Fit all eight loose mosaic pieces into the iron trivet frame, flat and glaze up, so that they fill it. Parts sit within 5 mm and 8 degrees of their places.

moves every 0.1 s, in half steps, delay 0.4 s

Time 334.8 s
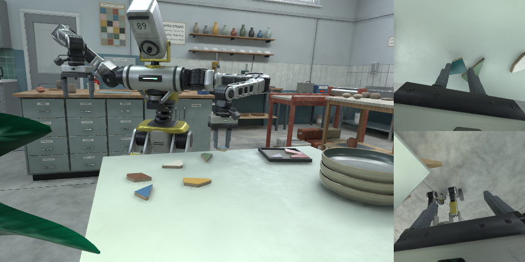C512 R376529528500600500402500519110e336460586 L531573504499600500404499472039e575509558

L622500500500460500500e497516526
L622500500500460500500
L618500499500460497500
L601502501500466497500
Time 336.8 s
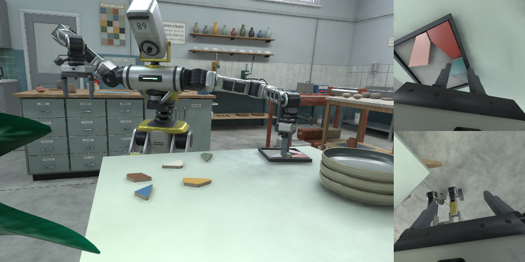C512 R376529528500600500402500519110e336460586 L593578505500600500447500415039e576517575

hold
L500500500500500500510
L500500500500500500507
L500498500
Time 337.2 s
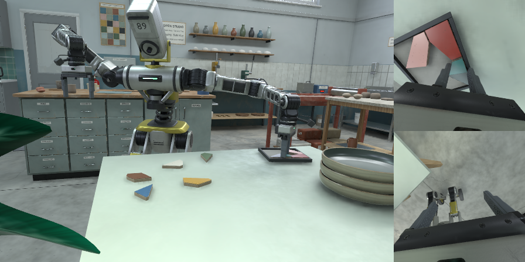C512 R376529528500600500402500519110e336460586 L593580505500600500447500415039e576517575

L492484501500504500500
L477470500500510500500
L449474503500524500500
L422486505500538500517
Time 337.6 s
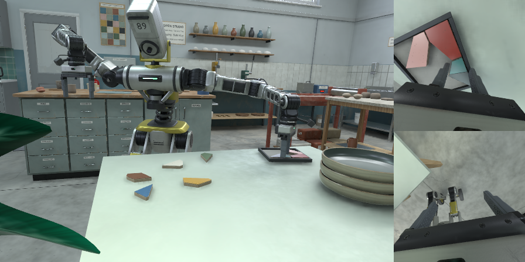C512 R376529528500600500402500519110e336460586 L593580505500600500447500415046e576517575

L395494506500550500500e499504514
L379498508500558500500e499504507
L371500508500560500500e501498496
L369502508502562501500e501492476
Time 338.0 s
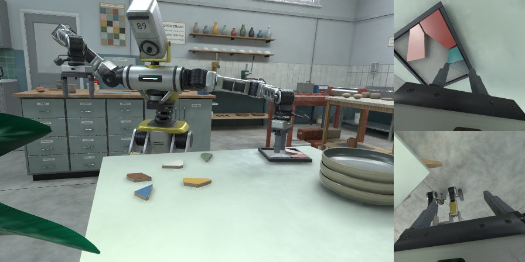C512 R376529528500600500402500519110e336460586 L585575506500600500436500423047e576517577

L369500508502562501500e503486464
L369500508500562503500e501480447
L367502509500562503500e498474429
L371502508502562501500
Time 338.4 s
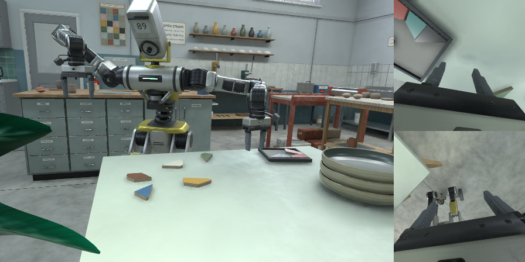C512 R376529528500600500402500519110e336460586 L559575507501600499410501457063e576517578

L387504507502554501500
L408510506500542503500
L439518503500528503500
L469522501499516502500
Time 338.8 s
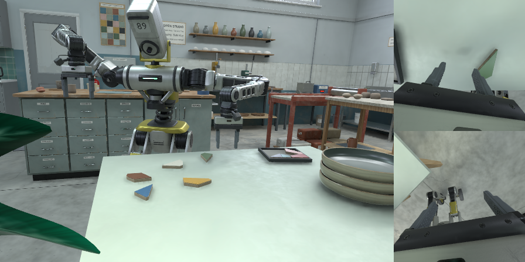C512 R376529528500600500402500519110e336460586 L530575509501600499400501503063e576513567

L487516500
hold
hold
hold
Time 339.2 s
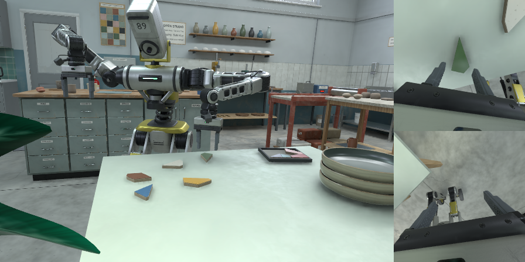C512 R376529528500600500402500519110e336460586 L513578511500600500405500531063e573507549

hold
L501508498
L501514498503500500500
L500518500
L500520500
L500516500
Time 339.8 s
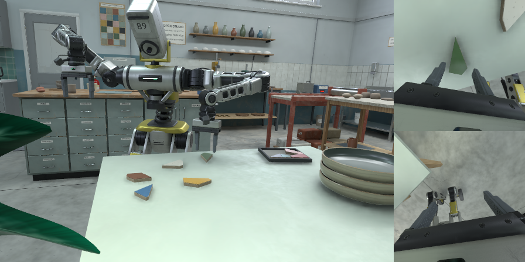C512 R376529528500600500402500519110e336460586 L512579511500600499405500532063e572507548

L500508500500500500473
hold
hold
hold
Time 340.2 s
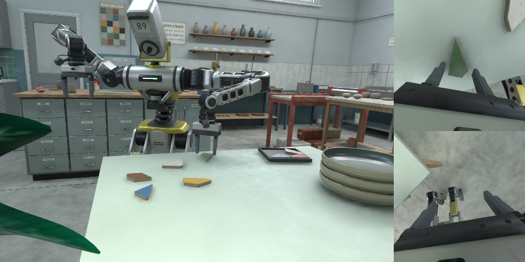C512 R376529528500600500402500519110e336460586 L512583510500600501405500532063e571507546

L500498500
L504482501500496500500
L510464503500492500500
L531452509500476500500
L556452516500456500500
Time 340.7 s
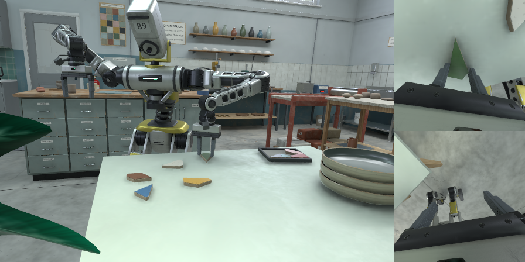C512 R376529528500600500402500519110e336460586 L512584510500600501405500532045e571507546

L584470523500434500500
L605490532500416500500
L616500534500408497500e502538629
L621500535500406497500e489534617
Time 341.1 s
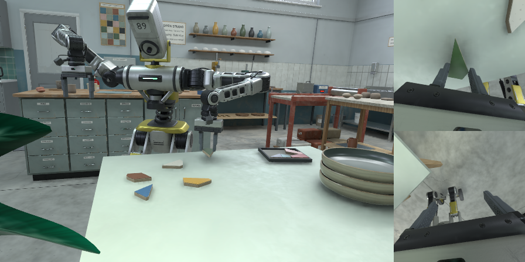C512 R376529528500600500402500519110e336460586 L516577511500600501403500523045e573508552

L621502535501404498500e483528602
L622502536501404498500e480520583
L621500535501404498500e480516563
L616500534501408498500e482516545
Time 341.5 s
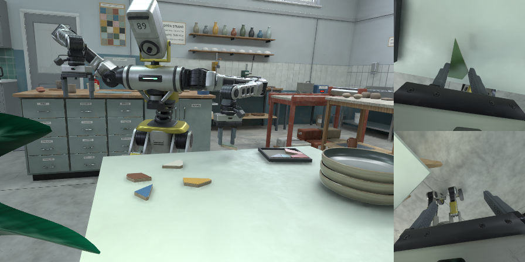C512 R376529528500600500402500519110e336460586 L537573518500600500406499465045e576515578

L603502528501420498500e487512533
L582506522500436497500e492506517
L553514514500458497500e495504509
L528518507500478500500
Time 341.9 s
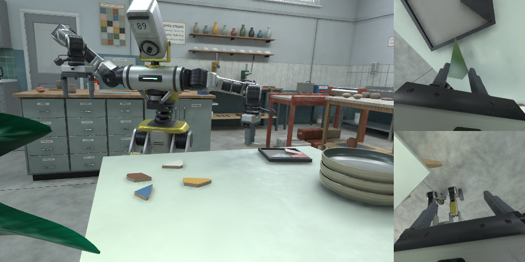C512 R376529528500600500402500519110e336460586 L563573525499600500454500411045e572520597

L512512502500492500500
L503504500
hold
L500500500
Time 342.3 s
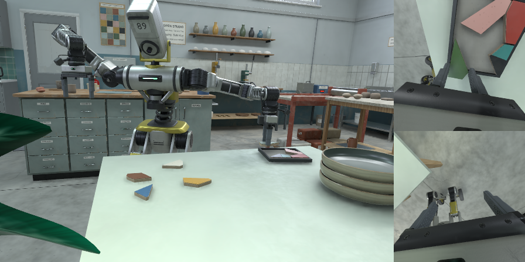C512 R376529528500600500402500519110e336460586 L581575531500600500501500400045e570522602

hold
L503502500
L504504498
L502508497
L501510498
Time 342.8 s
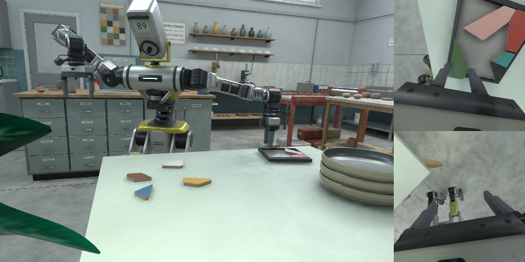C512 R376529528500600500402500519110e336460586 L583577531500600500505500400045e570522602

L501510498
L500510500
L497510500
L496510502
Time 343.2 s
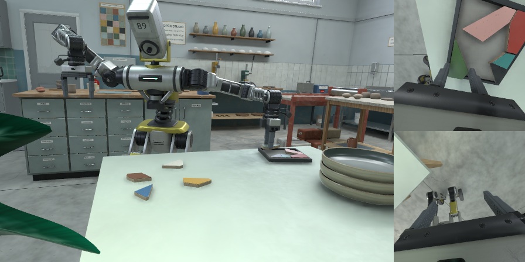C512 R376529528500600500402500519110e336460586 L583578531500600500505500400045e570522602

L498506503
L499504502
hold
L500500500
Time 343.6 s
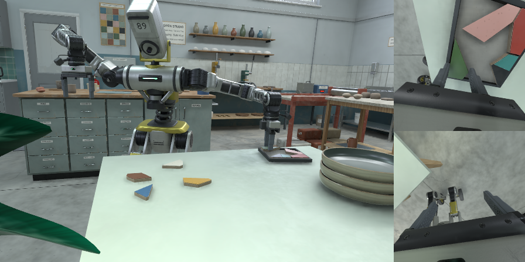C512 R376529528500600500402500519110e336460586 L583580531500600500505500400045e570522601

hold
hold
L500500500500500500510
L500500500500500500506
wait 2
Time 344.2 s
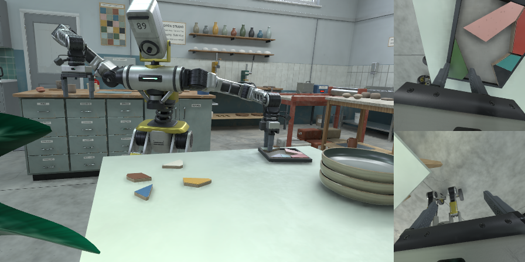C512 R376529528500600500402500519110e336460586 L583581531500600500504500400045e570522602

L497492498500502500500
L492474491500504500500e502502494
L479468475500510500500
L461474456500520500500
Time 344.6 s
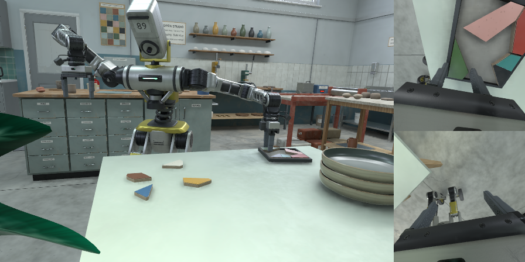C512 R376529528500600500402500519110e336460586 L583581531500600500504500400051e570522602

L441486436500532500540
L427494419500540500540e523486419
L419498410500544500540e522482402
L417500406500544500518
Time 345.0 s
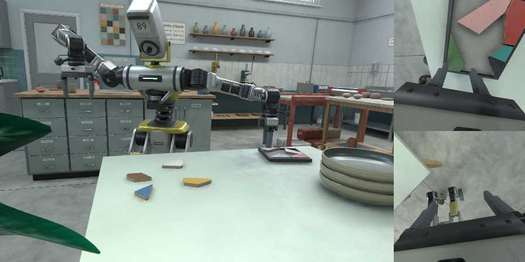C512 R376529528500600500402500519110e336460586 L579576527500600500499500400051e570522600

L415500407500544500500
L417500408500546500500
L417500408499546502500
L415500407499546502500
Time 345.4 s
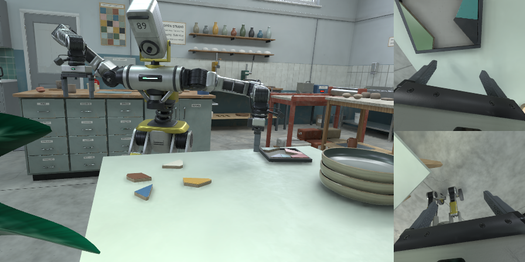C512 R376529528500600500402500519110e336460586 L563575509500600500468500405109e575518583

L415500407499546502500
L415500407499544502500e444462384
L415498407497544500500e437472393
L417496406497546500500e428480402
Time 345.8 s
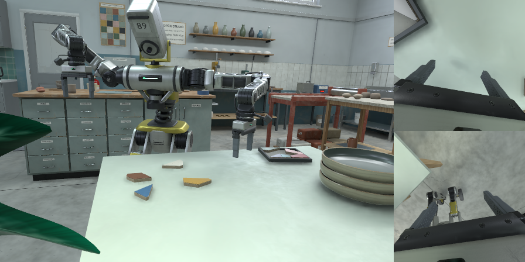C512 R376529528500600500402500519110e336460586 L545575489500600501438501422109e575509557

L415500407500546500500
L417500406500544500500
L424504416499540502500
L436508429497534500500
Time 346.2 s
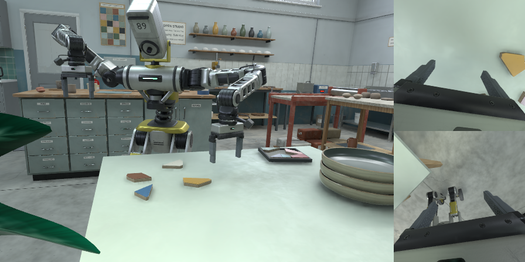C512 R376529528500600500402500519110e336460586 L526575469500600500415500447109e563501531

L454514448497526500500
L475520470499514502500
L491518485500506500500
L499510494
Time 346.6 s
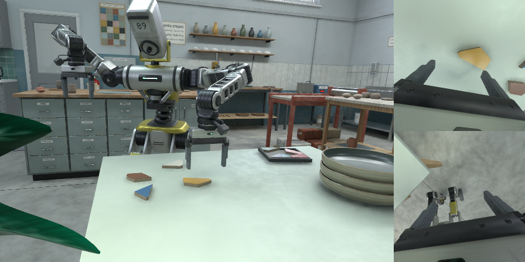C512 R376529528500600500402500519110e336460586 L508575450500600501403500477109e543501512

hold
hold
hold
hold
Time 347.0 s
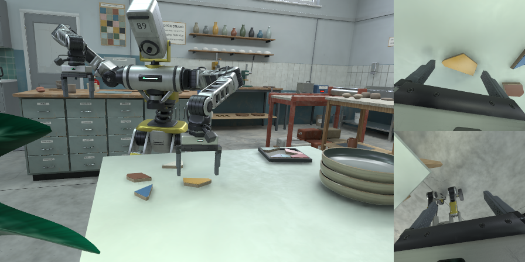C512 R376529528500600500402500519110e336460586 L503579444500600501401500487109e533505506

hold
L502500501
hold
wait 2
L500506500
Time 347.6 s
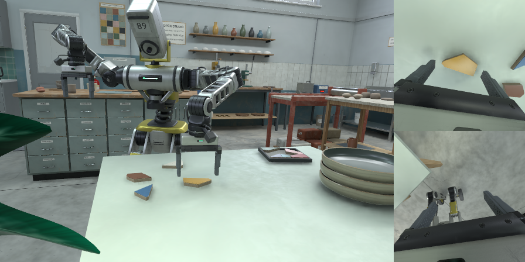C512 R376529528500600500402500519110e336460586 L503579444500600500401500487109e533505506

L500514500
L500520500
L500520500
L500514500
L499508502499500502473
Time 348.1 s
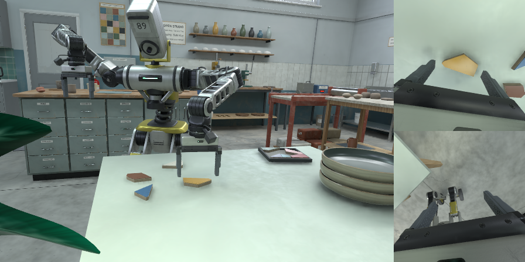C512 R376529528500600500402500519110e336460586 L503580444500600500401500487109e533505506

hold
hold
hold
L502498501
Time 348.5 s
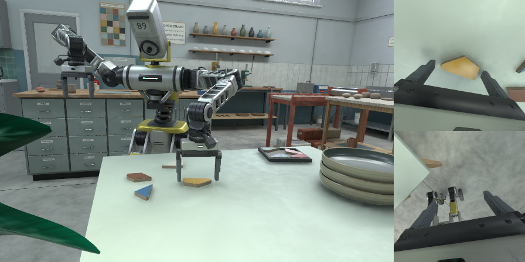C512 R376529528500600500402500519110e336460586 L503583444500600500401500487109e533507506

L503484502
L508466506500498500500
L522452520500496500500
L540450537500492500500
L562468557500486500500
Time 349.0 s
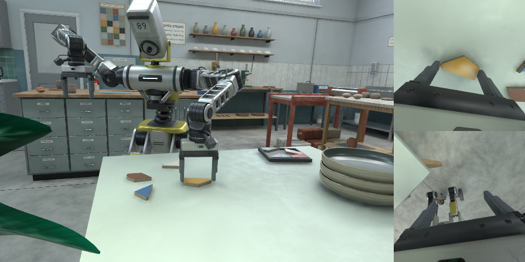C512 R376529528500600500402500519110e336460586 L503583444500600500401500487090e533507506

L578488572500484500500
L586498581502484501500
L589500584503482500500e578500582
L591500585501480498500e571508590
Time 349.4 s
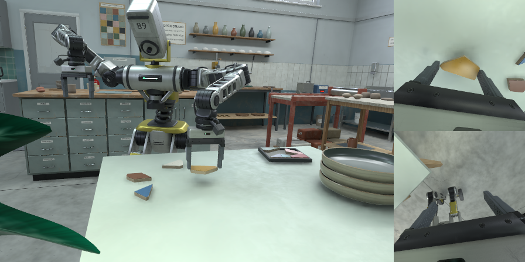C512 R376529528500600500402500519110e336460586 L510574450500600499402500482090e541502511

L589500584500482500500e565518598
L589500584502482501500
L589500584503482500500
L589500584501482498500
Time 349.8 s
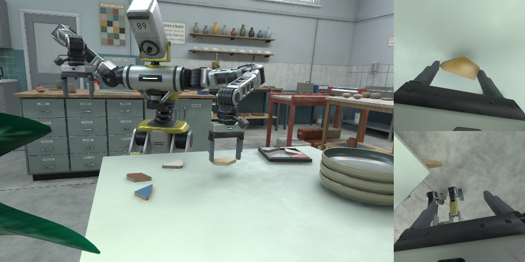C512 R376529528500600500402500519110e336460586 L529573468500600500405500469090e560501527

L591500585500482500500
L591500585500480500500e514542608
L589500584501480498500e503544599
L589500584501482498500e495538593
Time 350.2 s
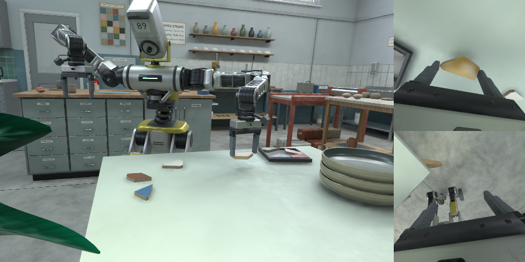C512 R376529528500600500402500519110e336460586 L549573486500600500410500456090e573506550

L591500582500482500500e488532585
L591500582503482500500e485526577
L587500580503482500500
L575504570501484498500
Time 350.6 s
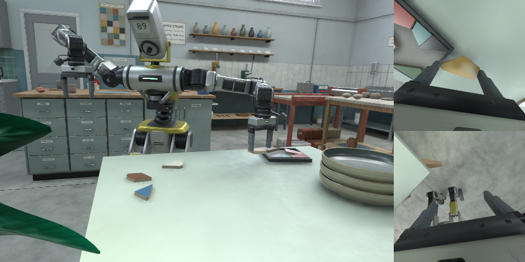C512 R376529528500600500402500519110e336460586 L569573505500600499418500443090e576516574

L558506556500488500500
L537512534500494500500
L520518516500496500500e494510511
L508514506
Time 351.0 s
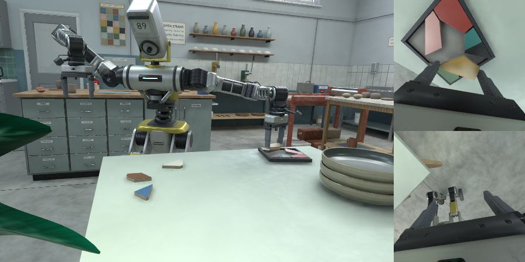C512 R376529528500600500402500519110e336460586 L588573523500600500426500432090e573521591

hold
hold
hold
hold
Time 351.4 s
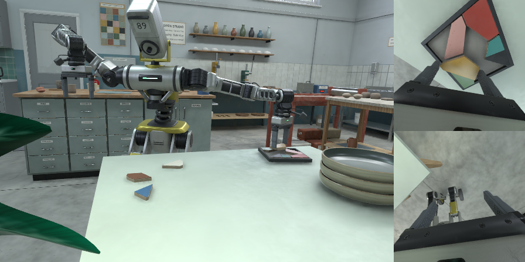C512 R376529528500600500402500519110e336460586 L595576529499600500430500429090e571522597

L498500496
L497502495
L498506496
L498510499
L500510500
L500510500
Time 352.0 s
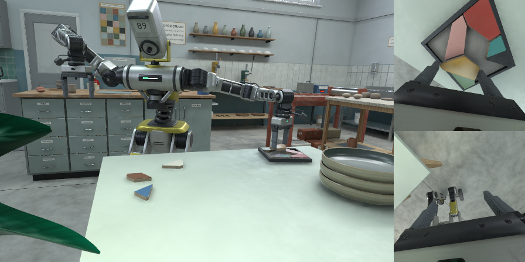C512 R376529528500600500402500519110e336460586 L595577529500600500430500429090e571523597

L502510501
L502510504
L502508504
hold
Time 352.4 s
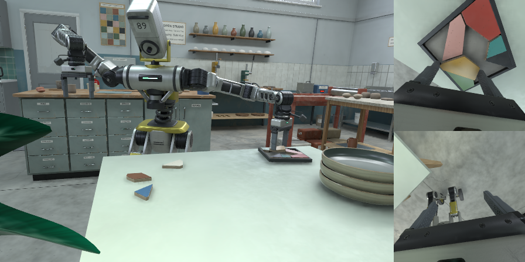C512 R376529528500600500402500519110e336460586 L595579529500600500430500429090e571523597

hold
hold
L500500500498500499510
L500500500498500499507
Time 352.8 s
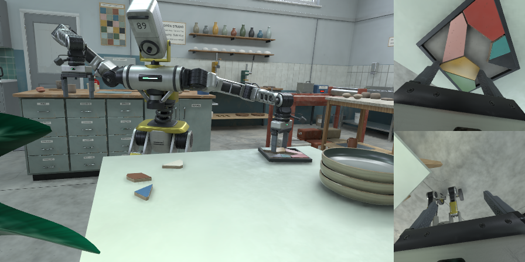C512 R376529528500600500402500519110e336460586 L595581529500600500430500429090e571523597

hold
hold
L496490499502502501500
L488474496502504501500
L468468485500512500500
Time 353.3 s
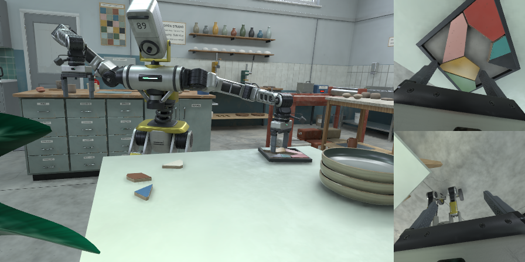C512 R376529528500600500402500519110e336460586 L595581529500600499430500429099e571523598

L444476474500522500500e504500488
L417486462500532500472e507498478
L396494453500540500500e511494467
L385500449500544500500e513490454
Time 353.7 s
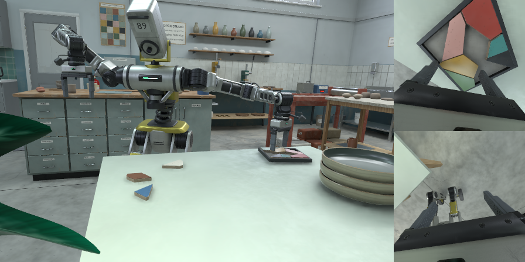C512 R376529528500600500402500519110e336460586 L594578529500600500429500430097e571522597

L381500447500544500500e516486438
L381500447500544500500e516480426
L381500447499546502500
L381500447500546503500
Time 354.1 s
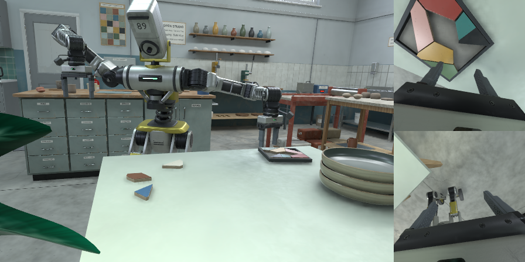C512 R376529528500600500402500519110e336460586 L577575521500600500414500448069e573521593

L381500447502544501500
L381500447500544500500
L381500447499546502500
L381500447499546502500
